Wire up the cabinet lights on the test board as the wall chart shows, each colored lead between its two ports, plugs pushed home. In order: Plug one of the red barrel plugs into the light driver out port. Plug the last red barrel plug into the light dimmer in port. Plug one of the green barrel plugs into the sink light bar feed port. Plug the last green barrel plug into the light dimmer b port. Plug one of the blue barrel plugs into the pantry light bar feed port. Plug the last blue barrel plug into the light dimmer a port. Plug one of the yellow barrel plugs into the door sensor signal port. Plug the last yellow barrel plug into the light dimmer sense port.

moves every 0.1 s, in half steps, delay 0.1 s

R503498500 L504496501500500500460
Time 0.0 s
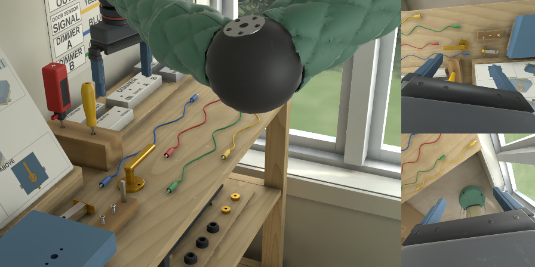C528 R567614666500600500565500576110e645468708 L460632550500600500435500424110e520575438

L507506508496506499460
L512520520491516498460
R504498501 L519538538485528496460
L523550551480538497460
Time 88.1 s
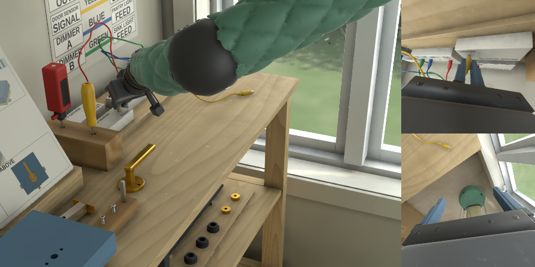C528 R567614666500600500565500576110e645467707 L442682629458571557420501440011e504592488

L503512500
L503514500
L503516500
hold
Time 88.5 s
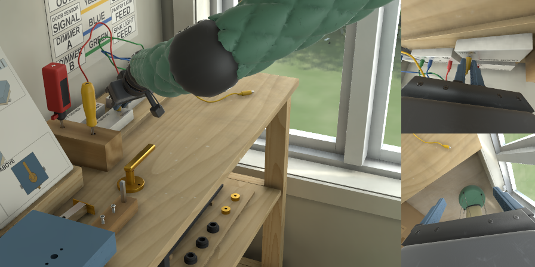C528 R567614666500600500565500576110e645467707 L442683629458570557420501440011e504593488

hold
hold
hold
L503500500
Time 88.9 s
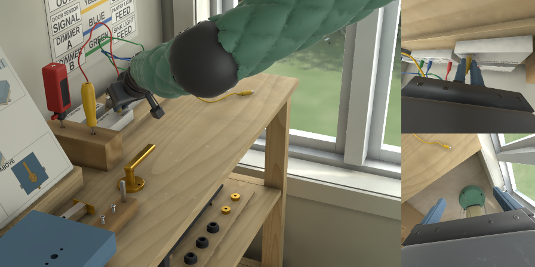C528 R567614666500600500565500576110e644468707 L442684629458570557420501440011e504593488

L503494500
hold
hold
hold
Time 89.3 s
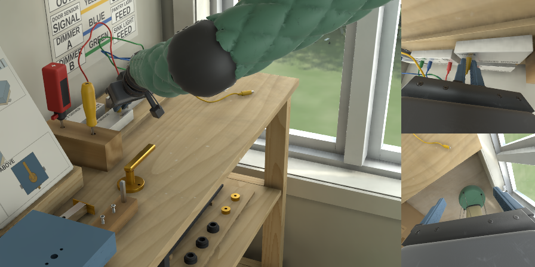C528 R566615666500600500565500576110e645467707 L442684629458571557420501440011e504593488

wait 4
L503492500
hold
hold
hold
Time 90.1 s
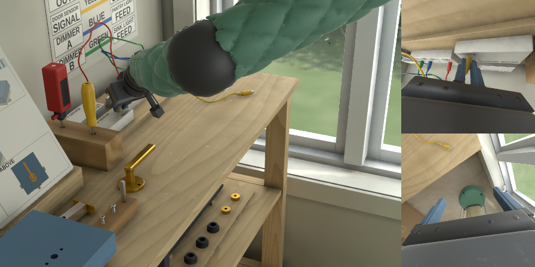C528 R567614666500600500565500576110e645467707 L442684629458571556420501440011e504593488

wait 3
L503494500
hold
hold
L503494500500500500500
L503496500500500500518
hold
hold
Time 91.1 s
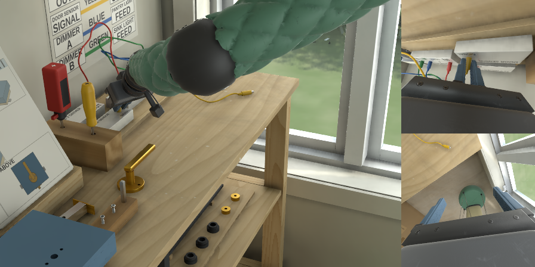C528 R567614666500600500565500576110e645467707 L442684630459572556420501440011e503592488

hold
L509490495
L519470479500502503500
L531446461500506503500
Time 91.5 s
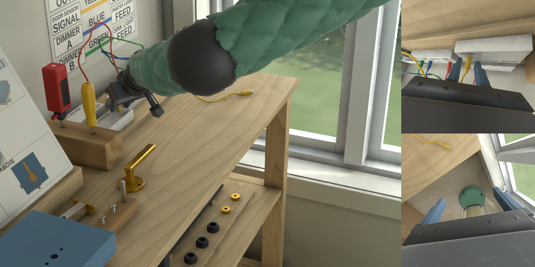C528 R567614666500600500565500576110e645467707 L443683629459571557420501440029e504592488

L546426442499508502500
L564420448497518500500
L587434480497534500500
L602460522494550501500e478444508
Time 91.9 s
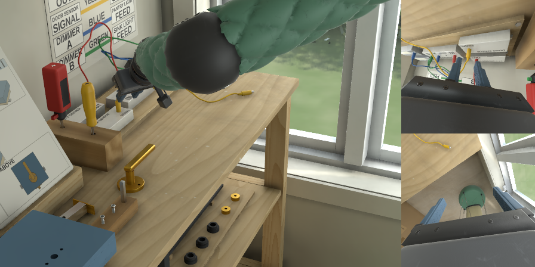C528 R567614666500600500565500576110e645467707 L451670620461571559416499446029e504584473

L605492557493558502500e468454554
L602508578493562502500
L602518583493562499500
L599516581492562501500
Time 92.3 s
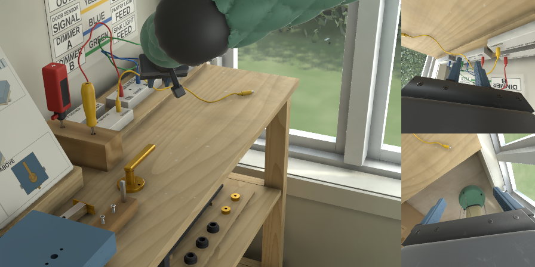C528 R567614666500600500565500576110e645468708 L471667629484573566402496481029e499574478

L600514579493562502500
L602512578493560502500
L602512581493562502500
L600512579493562502500e503548612
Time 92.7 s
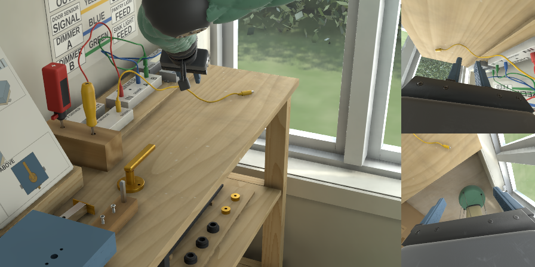C528 R567614666500600500565500576110e645467707 L490671645512577563403495524029e495572497

L599516581493562502500e509548621
L599516581493562502500e515548626
L597520577493562502500e523550633
L585524567493558502500e528544629
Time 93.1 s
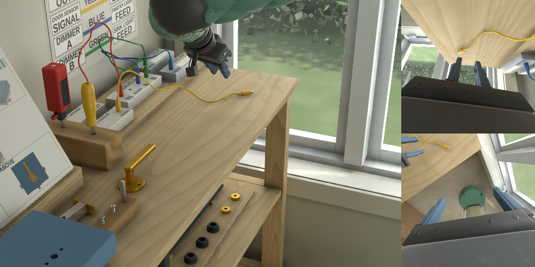C528 R567614666500600500565500576110e645467707 L510675662536580549423496563029e496579519

L569532555493552502500e531540622
L544538535496542502500e533540600
L526540518496534502500
L511530506499522502500
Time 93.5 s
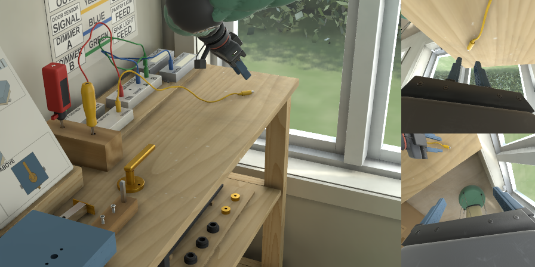C528 R567615666500600500565500576110e644467707 L524682673550582529451499587029e500586540

L504516501499510502500
hold
hold
hold
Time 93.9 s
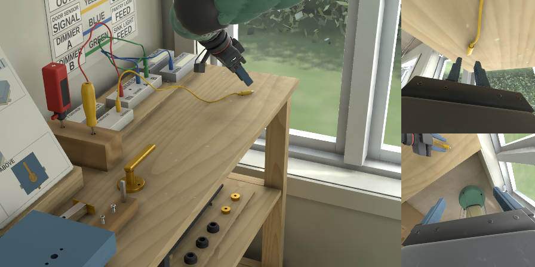C528 R567614666500600500565500576110e644467707 L525686675552582523460500592029e503589545

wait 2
L501498498
hold
L502496497
hold
L501496498
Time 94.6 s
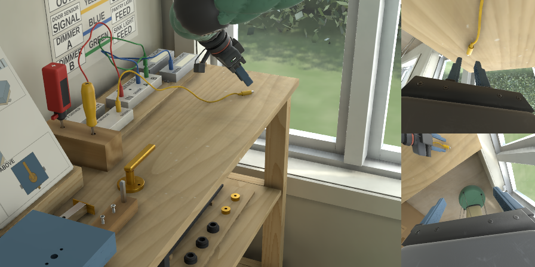C528 R567614666500600500565500576110e644467707 L525686674552582523460500592029e503589545

hold
L501510498
L501524498498502499500
L501530498
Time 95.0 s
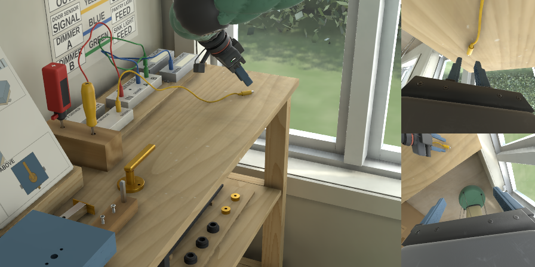C528 R567614666500600500565500576110e644467707 L525687674552582523460499592029e503589545

L500526500
L503520500
L503514500e512516520
L503508500e510510520
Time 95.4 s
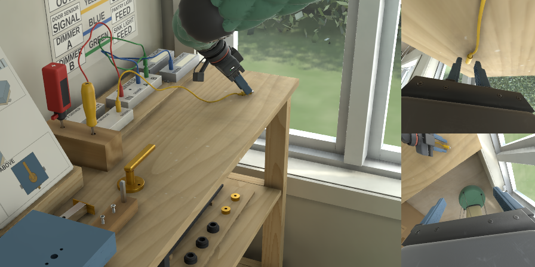C528 R567614666500600500565500576110e644467707 L525693674553582522461501592029e505594547

L503504500
L503502500
L501502498
hold
